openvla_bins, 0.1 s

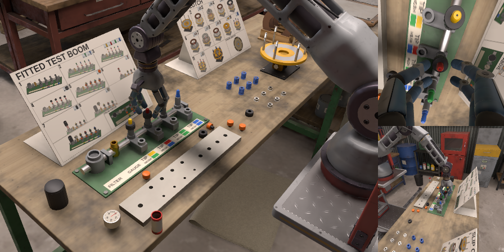R -127 -54 1183, -3 80 60, -93 -24 28, 37, tips 19 -26 147, 18 26 147, -18 26 146, -18 -26 147. Base. Camera 1576, 3 -79 -61

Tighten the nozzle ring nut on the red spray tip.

125 128 128 129 92 100 74 128 128 128 128 128 128 128 128 128 128 128 128 128 128 128
